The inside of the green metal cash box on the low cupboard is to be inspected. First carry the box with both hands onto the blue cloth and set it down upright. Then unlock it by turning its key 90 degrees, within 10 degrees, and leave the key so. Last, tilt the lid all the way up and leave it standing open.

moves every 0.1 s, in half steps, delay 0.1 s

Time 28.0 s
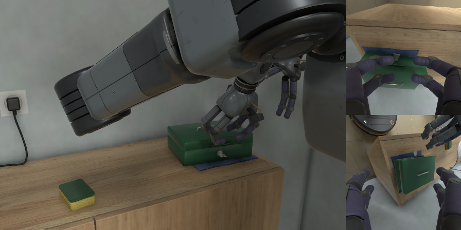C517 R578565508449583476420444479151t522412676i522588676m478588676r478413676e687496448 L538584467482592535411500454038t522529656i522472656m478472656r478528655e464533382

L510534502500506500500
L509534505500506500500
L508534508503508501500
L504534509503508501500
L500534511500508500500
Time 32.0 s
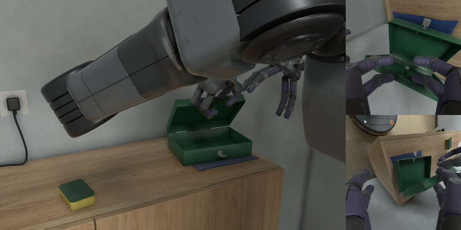C517 R578565508449583476420444479151t522412676i522588676m478588676r478413676e687496448 L535566496511584553418538457038t522529656i522472656m478471656r478529656e460532379

L484470559491472515500
L481476562489478520500
L478482566489482520500
L475488569491486519500
L474494572491488519500m500500502
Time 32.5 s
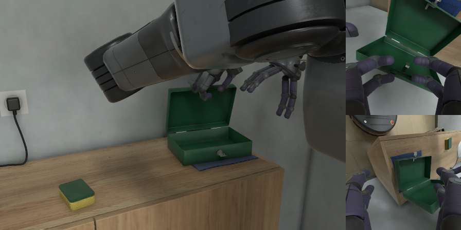C517 R578565508449583476420444479151t522412676i522588676m478588676r478413676e687496448 L529558513488588545426522437038t522529656i522471656m478471655r478529656e474521398

L473502570493492518500
L476510565493494518500
L478514555494496516500
L480516545495498513500m500501502
L484516533496500510500
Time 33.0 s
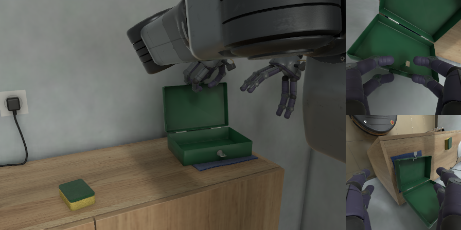C517 R578566508449583476420444479151t522412676i522588676m478588676r478413676e687496448 L523558531471588538428506431038t522529656i522471656m478470656r478529656e492510411

L488514523497500508500
L492512512m500502501
hold
hold
hold
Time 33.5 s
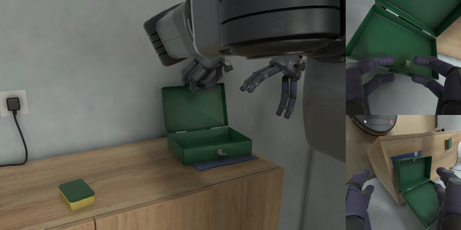C517 R578565508449583476420444479151t522412676i522588676m478588676r478413676e687496448 L521559535467587536428501430038t522529655i522471656m478472656r478529656e500507414

L499484494t500506503i500491506m500490507r500508506
L500460485t500510512i500483520m500479521r500517520
L504448464t500524519i500478519m500480516r500519517
L505454441t500526515i500475511m500477509r500523510
L505462426500500500500t500527507i500466502m500477502r500526503
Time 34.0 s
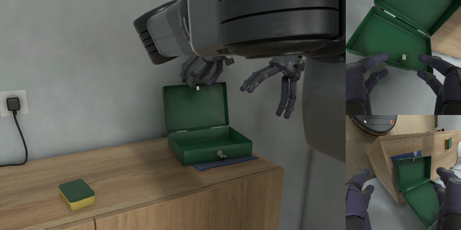C517 R578566508449582476420444479151t522412676i522588676m478588676r478413676e687496448 L521552530466587536428501431076t522548672i522452675m478451675r478548674e495506413

L502474419t500525502i500459497m500473501r500528502
L494492415t500523501i500472498m500474500r500525501
L486500417t500514500i500489499m500482499r500518499
L479504420t500508500i500500501r500509499
L478504423t500506499
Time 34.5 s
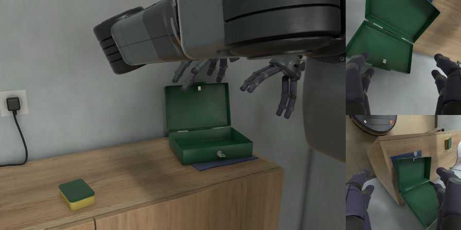C517 R578565508449582476420444479151t522412676i522588676m478588676r478413676e687496448 L520547508466587537428501431151t522583677i522411675m478413676r478586676e477509404

L480504432
L484502448t500501499
L489504470
hold
hold
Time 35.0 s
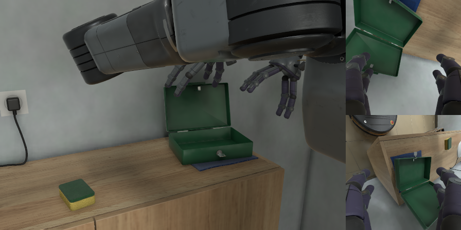C517 R578565508449583476420444479151t522412676i522588676m478588676r478413676e687496448 L515548494467587536428501431151t522587676i522412676m478412676r478587676e466512395

hold
L502498499
hold
hold
hold
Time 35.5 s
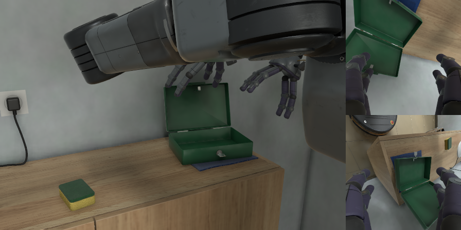C517 R578565508449583476420444479151t522412676i522588676m478588676r478413676e687496448 L515548494466587536428501431151t522587676i522412676m478412676r478587676e466512395

hold
hold
hold
hold
hold
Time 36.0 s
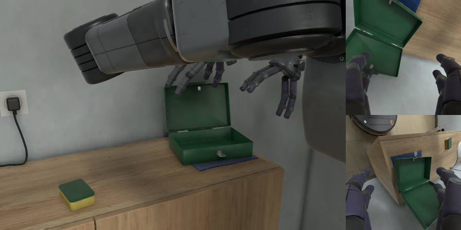C517 R578565508449583476420444479151t522412676i522588676m478588676r478413676e687496448 L515548494466587536428501431151t522587676i522412676m478412676r478587676e466512395

hold
hold
hold
hold
hold
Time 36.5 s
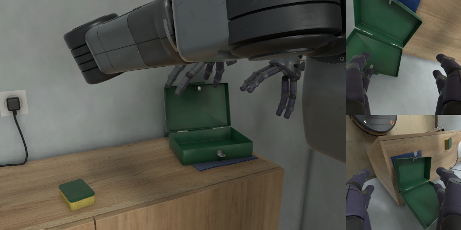C517 R578565508449583476420444479151t522412676i522588676m478588676r478413676e687496448 L515548494466587536428501431151t522587676i522412676m478412676r478587676e466512395

done
